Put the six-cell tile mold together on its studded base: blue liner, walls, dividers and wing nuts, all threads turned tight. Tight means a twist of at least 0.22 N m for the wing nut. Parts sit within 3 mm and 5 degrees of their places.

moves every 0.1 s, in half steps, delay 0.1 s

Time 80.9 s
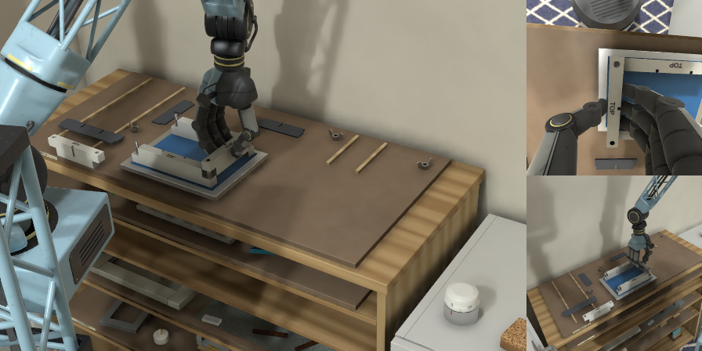C533 R469732640491600496418495557014t500480676i530518678m500518678r470518678e463574570

R500504503
R499504501
hold
R500504500
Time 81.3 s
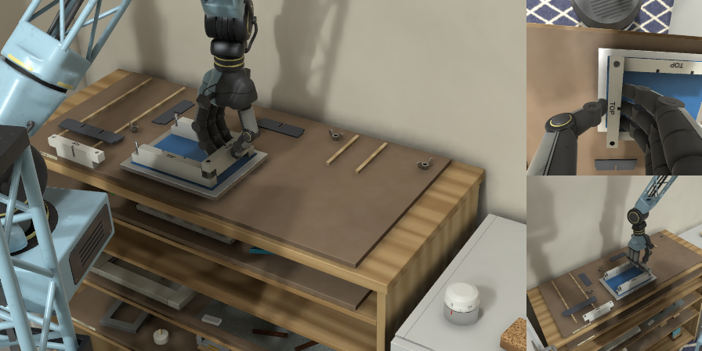C533 R469732641491600496418495557014t500480676i530518678m500518678r470517678e463574571

R500506500
R500508500
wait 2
R501504501
R501502501
hold
R500502503
R500504503
R497504503
R497504500
R499504499
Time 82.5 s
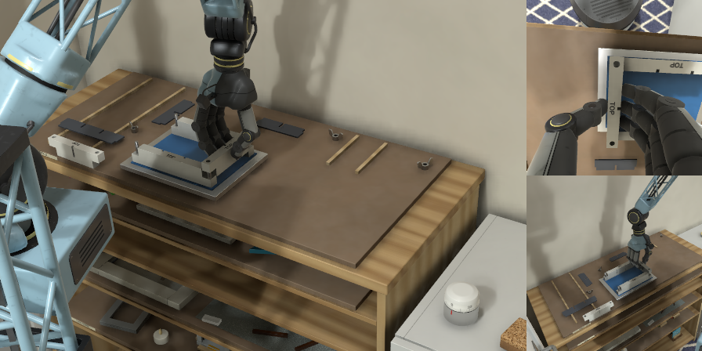C533 R469733641492600496418495557014t500480676i530517678m500517678r470517678e463574571

R501506499
R504506499
R504506502
R503506503
R501506504
R498508504
R497508503
R497508500
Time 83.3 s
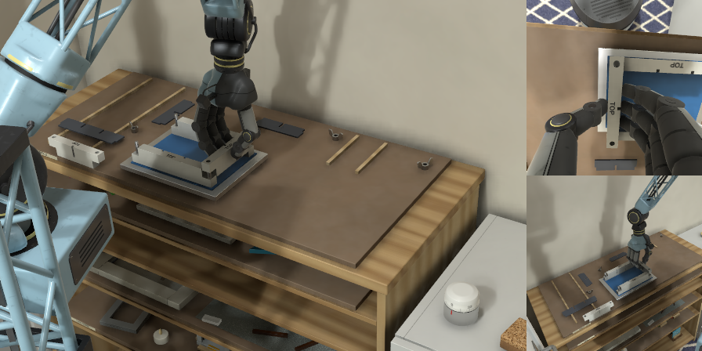C533 R469733641492600496418495557014t500480676i530517677m500517678r470517678e463574571

R500508500
R501508499
R500510500
R501510501
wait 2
R501506501
R501502501
hold
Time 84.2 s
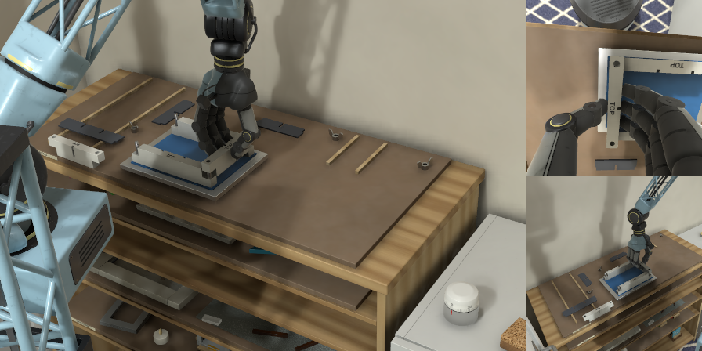C533 R469733641492600496418495557014t500480676i530517677m500518678r470517678e463574571

R501504504
R498504504
R496504504
R497506500
R499506496t500518493i500489496m500491497r500490496
R502506496
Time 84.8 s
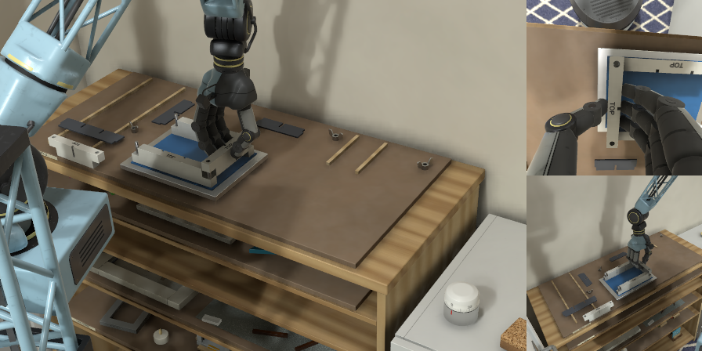C533 R469733641492600496418495557014t500480676i530517677m500518678r470517678e463574571

R504506499
R505500503
R504500504
R501500507
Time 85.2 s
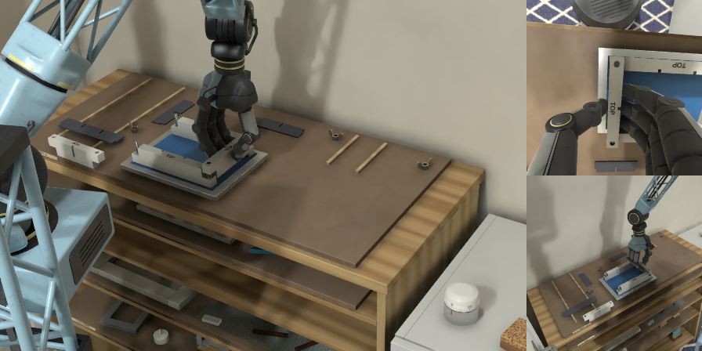C533 R469734640491600496418495557014t500480676i530518678m500518678r470518678e463575571

R497500505
R496500504
R497500500
R500500497
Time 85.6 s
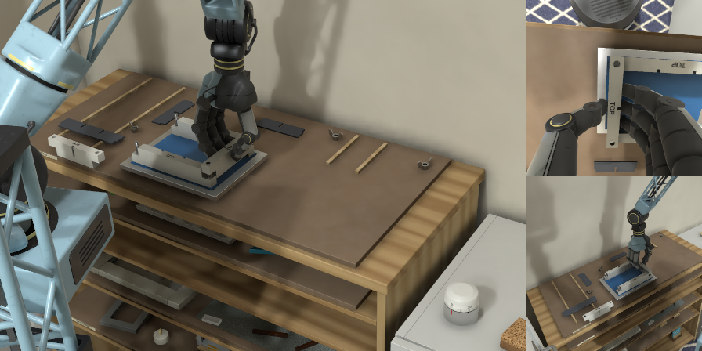C533 R469734641491600496418495557014t500480676i530518678m500518678r470518678e463575572

R501502499
hold
R501500501
hold
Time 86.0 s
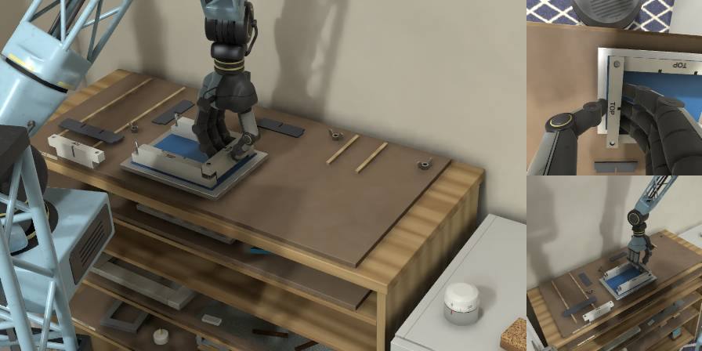C533 R469734641491600496418495557014t500480676i530518678m500518678r470518678e463575572

hold
R501510501
R500520500t500513495i500492497m500493497r500492497
Rt500505498i500497499m500497499r500497499
R500506500t500499500i500501500m500501500r500501500
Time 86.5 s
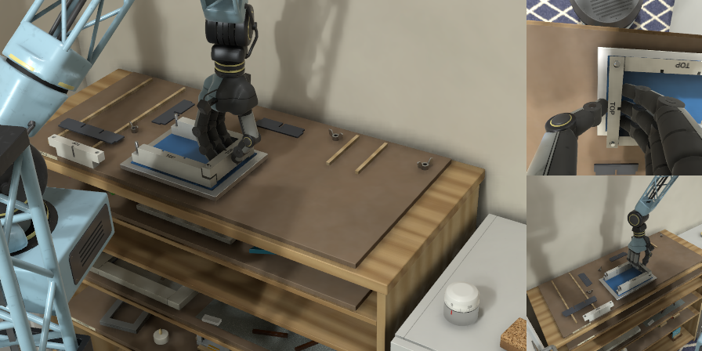C533 R469736640491600496418495557015t500480676i530518678m500518678r470518678e464576573

R500502500
Rt500499500i500501500m500501500r500501500
Rt500499500i500501500m500501500r500501500
Rt500497500i500503500m500503500r500503500
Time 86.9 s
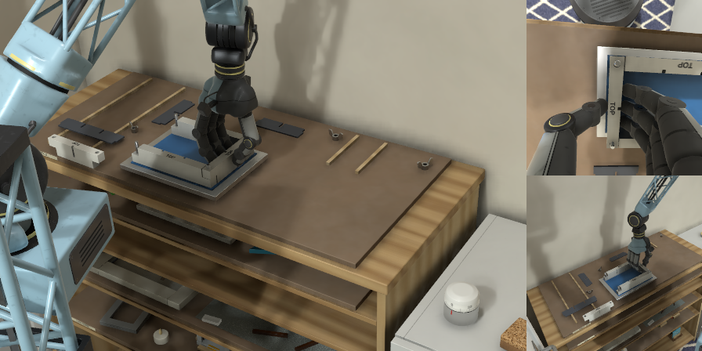C533 R469737641491600496418495557019t500478676i530520678m500520678r470520678e464576573

Rt500494500i500505500m500506500r500505500
Rm500505500r500505500
Rt500497500
hold
hold
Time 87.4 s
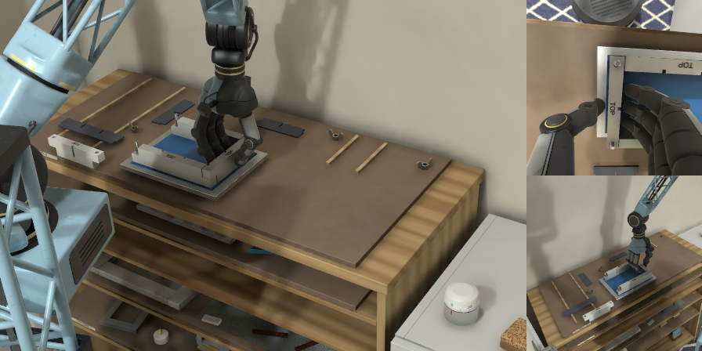C533 R469737641491600496418495557029t500473676i530525678m500525678r470525678e464576573

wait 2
R500468500
R496440501500502500500
R474432507499514499500
R447448515497528497500
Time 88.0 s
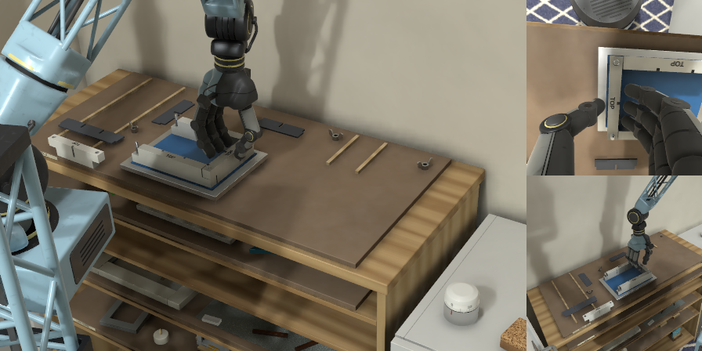C533 R469731641492600496418495557029t500473676i530525678m500525678r470525678e462573570

R418472525496542496500e436468522
R399490528498552494500
R395498529499556496500
R396500530500554494500
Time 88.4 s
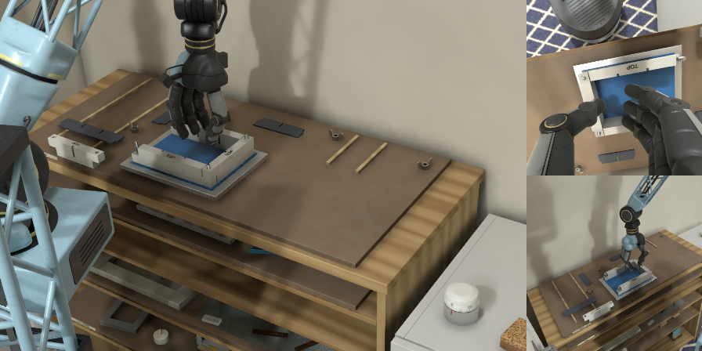C533 R453724645494600497437498578029t500473676i530525678m500525678r470525678e449566574

R400500529500554494500
R402500528500552497500
R403498527500550497500
R406500524502550496500
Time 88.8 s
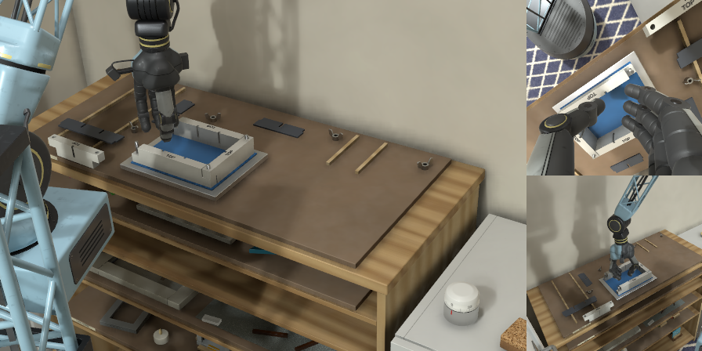C533 R432724652496600499472500596029t500473676i530525678m500525678r470525678e431562582

R408500525502550496500
R408500526502550496500
R409498527503550497500
R408500525503548497500
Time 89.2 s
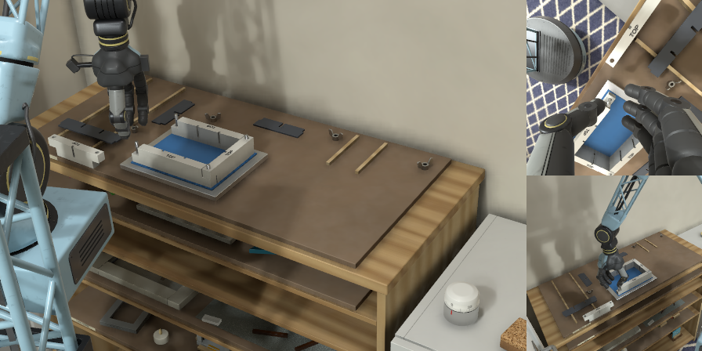C533 R413724657499600501509499600029t500473676i530525678m500525678r470525678e414561588

R408500526503550497500
R408502525503550497500
R419516523503542497500
R435532517503534500500
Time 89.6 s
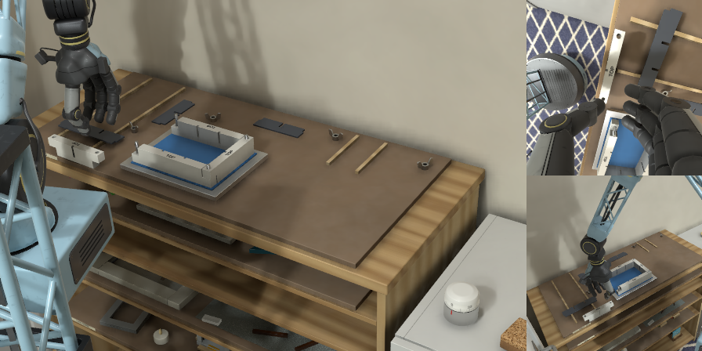C533 R393724663501600503544497590029t500473676i530525678m500525678r470525678e396562591

R461530510503520500500
R486512505
hold
R503500500500500500500
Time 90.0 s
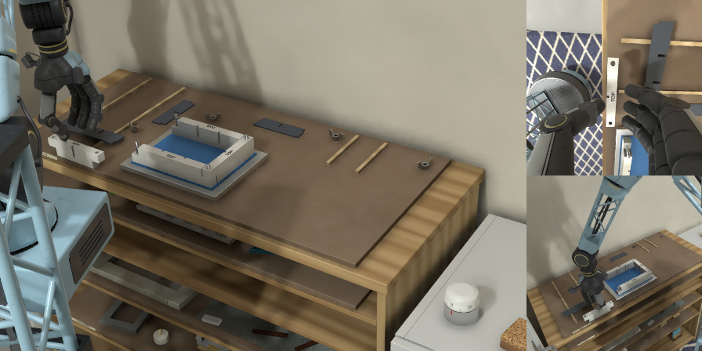C533 R384729665502600504558495581029t500473676i530525678m500525678r470525678e388565595

hold
R500502500
R499516496
R498538494
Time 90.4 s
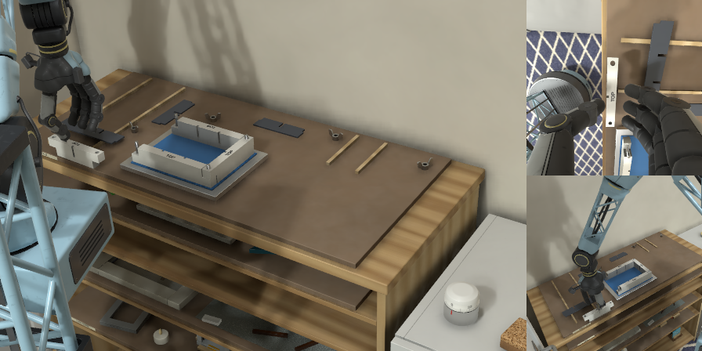C533 R384729665502600504558495581029t500473676i530525678m500525678r470525678e388565596

R497546497
R499540499
R499532499
R500526500
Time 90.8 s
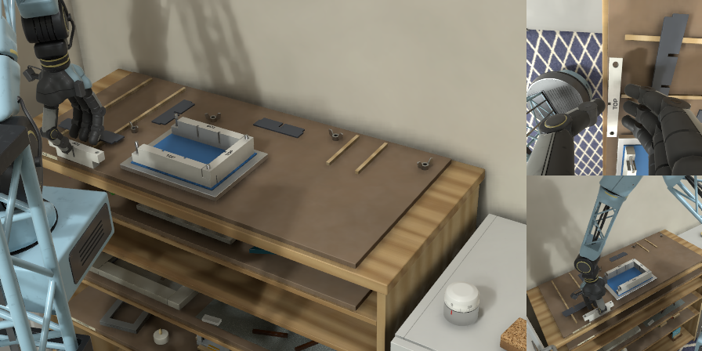C533 R383737665502600504558496581029t500473676i530525678m500525678r470525678e387570600

R500518500
hold
hold
Rt500502500i500499500m500498500r500498500
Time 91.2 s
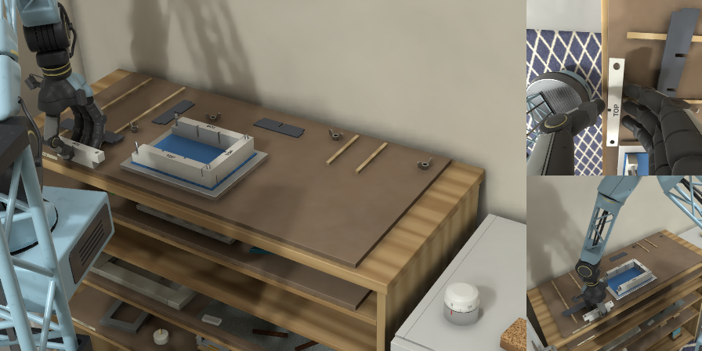C533 R383741665502600504558496581029t500473676i530525678m500525678r470525678e386572603

Rt500505500i500495500m500495500r500495500
Rt500506500i500492500m500494500r500495500
Rt500506500i500495500m500494500r500494500
Rt500506500i500495500m500494500r500494500
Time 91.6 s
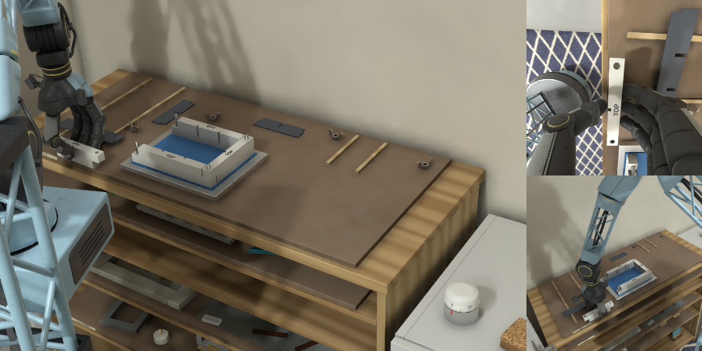C533 R383741665502600504558495581020t500477676i530520678m500521678r470521678e386572603

Rt500501500i500495500m500495500r500494500
Rt500506498i500496499m500497499r500498499
Rt500513494i500494497m500494497r500495497
Rt500519492i500493496m500493496r500493496
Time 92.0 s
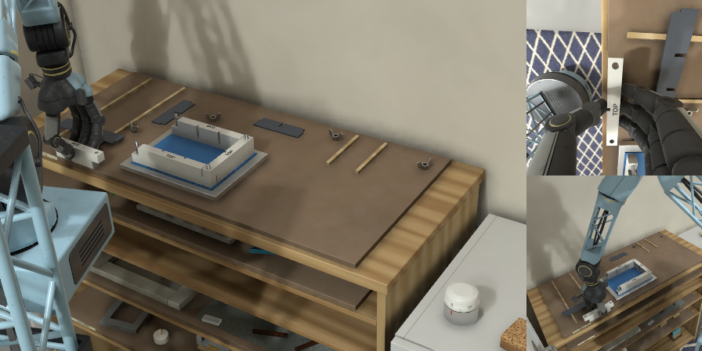C533 R383741665502600504558495581016t500478677i530517679m500518679r470518679e386572603

Ri500493497m500492497
Rt500518493i500491497m500491497r500491497
hold
hold
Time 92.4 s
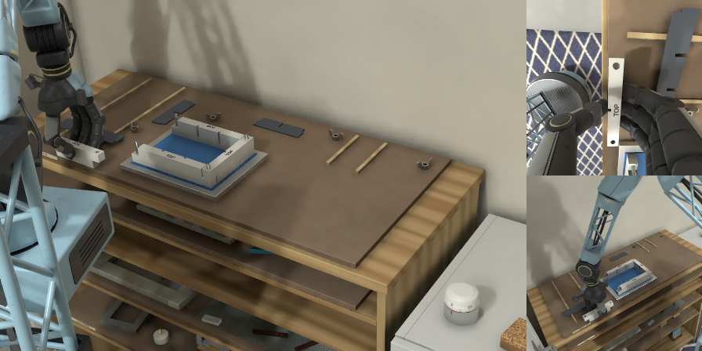C533 R383741665502600504558495581014t500480675i530517678m500518678r470518678e386572603

R500470500
R503442500500498500500m500490496
R517436501500486500500
R534452502497470500500
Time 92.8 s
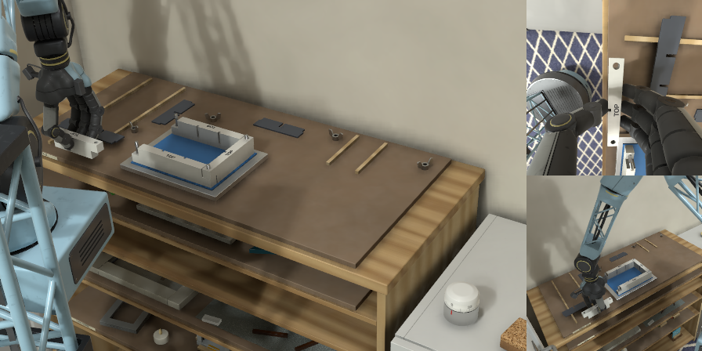C533 R384733665502600504557495582014t500480675i530517678m500518678r470518678e387568599

R552470510497452500500
R564478512499440501500
R570484510499436501500
R573486510499434501500e591504491
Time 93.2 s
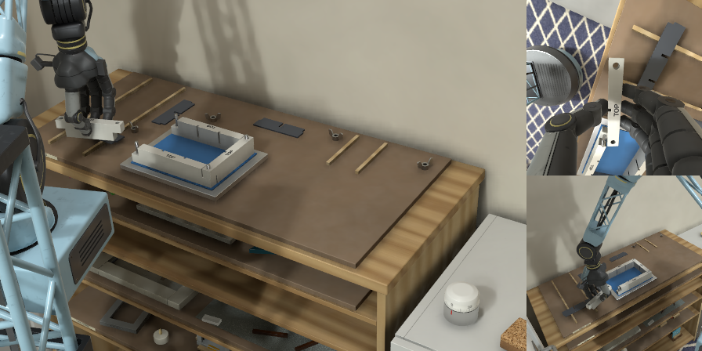C533 R395727666501600504523496597014t500480675i530517678m500518678r470518678e398565595

R570486510499434501500
R572484511499434501500
R572484512499434501500
R570484510500434500500
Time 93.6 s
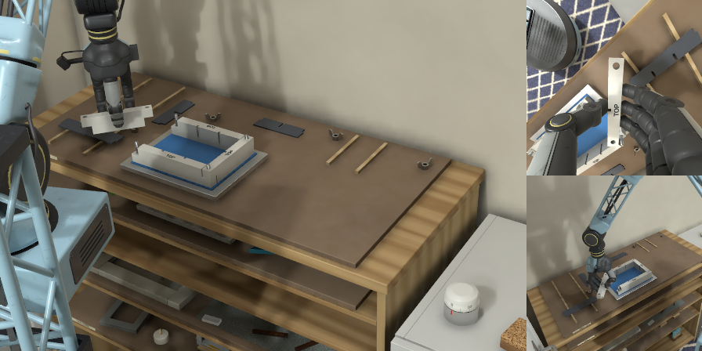C533 R410724669499600503475497597014t500480675i530517678m500518678r470518678e416566593

R570486510501434501500
R570484510501434501500
R572486511501434501500
R566486511501440501500
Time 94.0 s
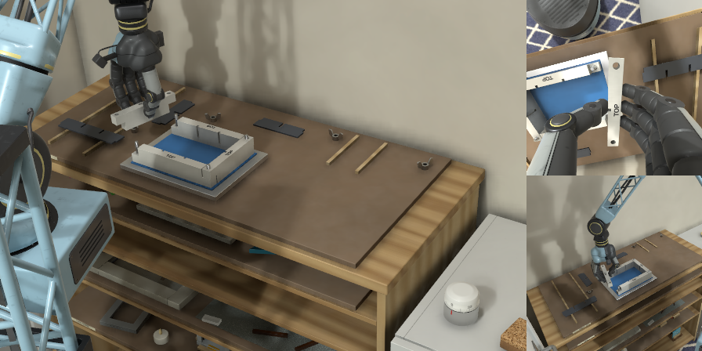C533 R425721671498600502433497574014t500480675i530517678m500518678r470518678e432568589

R541492507500462500500
R515496502500486500500
hold
hold
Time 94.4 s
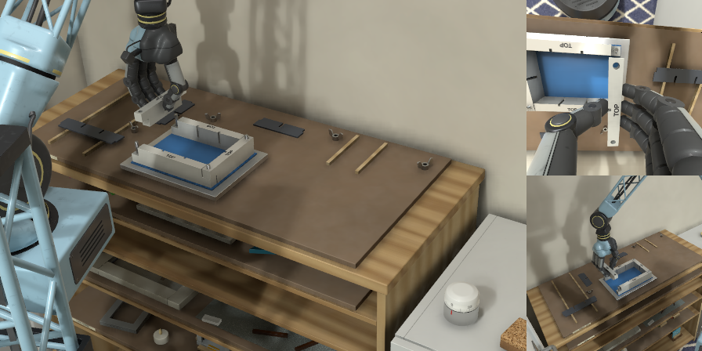C533 R432719672497600502417496556014t500480675i530517678m500518678r470518678e441571587

R492512491
R484524485500502500500
R480528480500504500500
R481526482
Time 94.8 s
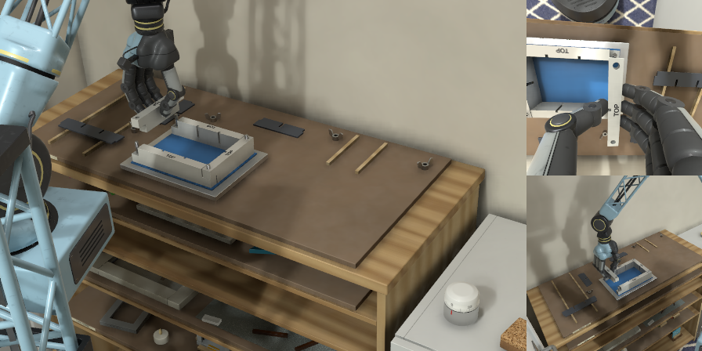C533 R430723670497600502418496557014t500480675i530517678m500518678r470518678e440571587

R488524487
R496522496
R504518499
R506514498
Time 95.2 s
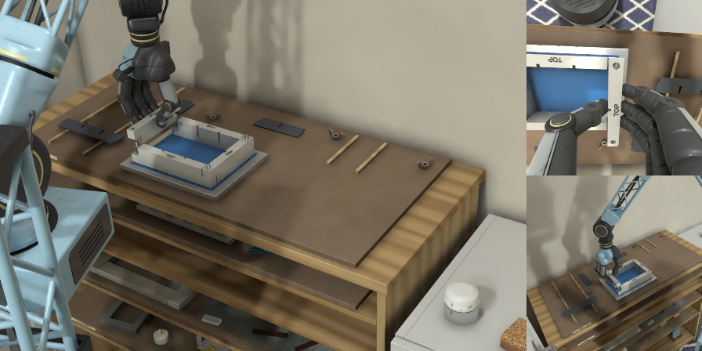C533 R428728668497600502419496558014t500480675i530517678m500518678r470518678e439572589

R503508497
R500504500
R499504501
R497502500
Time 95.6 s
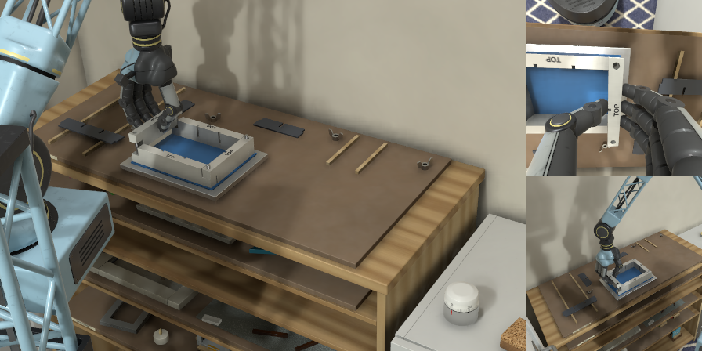C533 R429730668497600502419496558014t500480675i530517678m500518678r470518678e440573590

R499502499
R500502497
R503504497
R504504499
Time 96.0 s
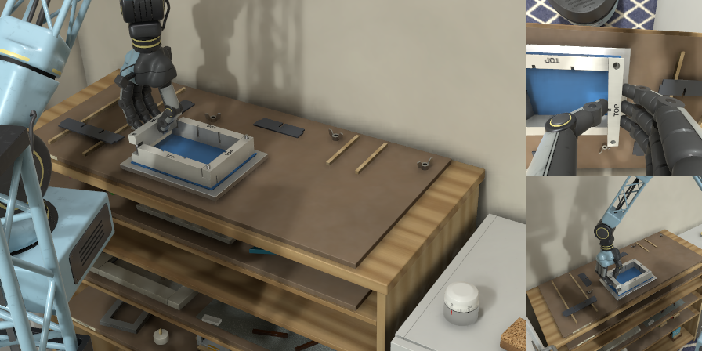C533 R429730668497600502419496558014t500480675i530517678m500518678r470518678e440573591

R503502500
R500502503
R500502503
R497504503
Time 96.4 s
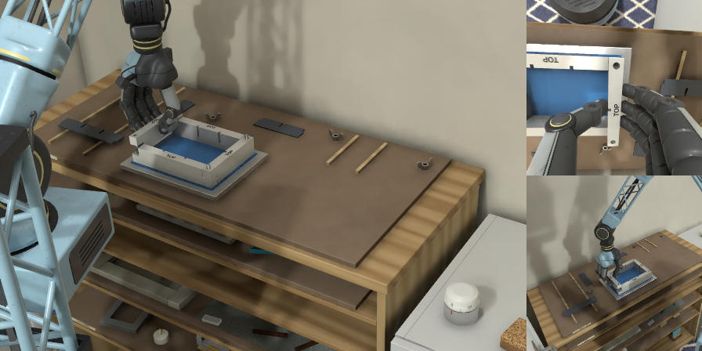C533 R429731668497600502419496558014t500480675i530517678m500518678r470518678e440574591

R497504500
hold
R500502497
R502502496
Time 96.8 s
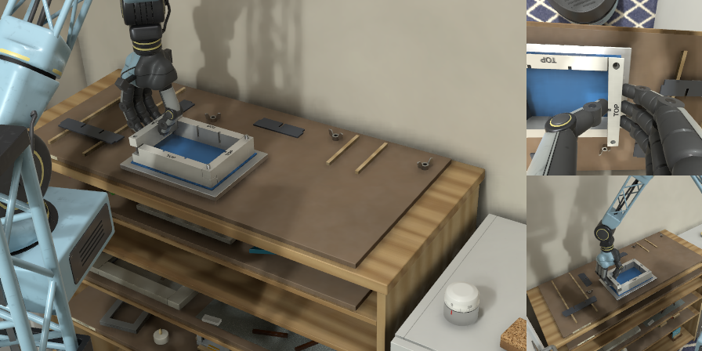C533 R429732668497600502419496558014t500480675i530517678m500518678r470518678e440574592

R503504497
R503504500
R503504503
R500502503
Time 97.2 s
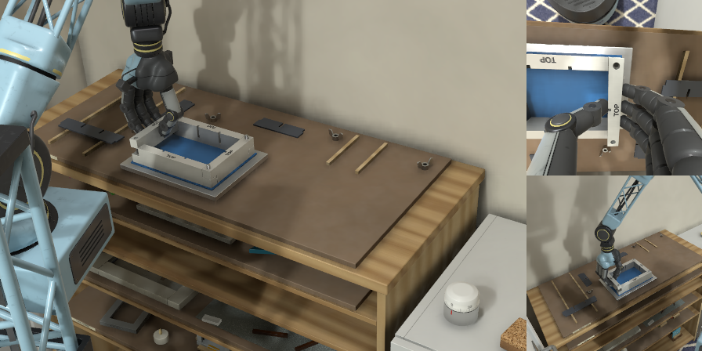C533 R429733668497600502419496558014t500480675i530517678m500518678r470518678e440575592

R497502503
R496504501
R499506499
hold
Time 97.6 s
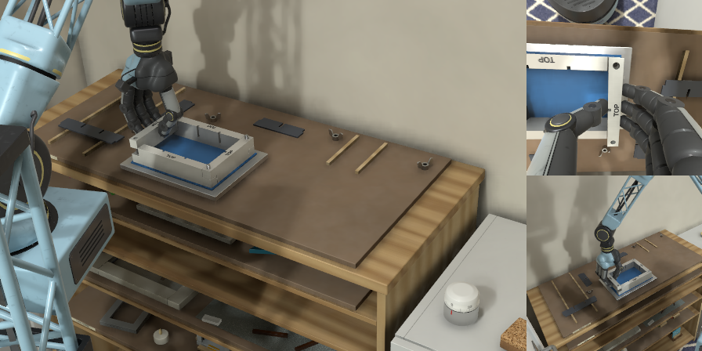C533 R429733668497600502419496558014t500480675i530517678m500518678r470518678e440575592

R501508499
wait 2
R500506500
R500504500
hold
R501504501
R499506501
R497506500
R499506499
R499506496
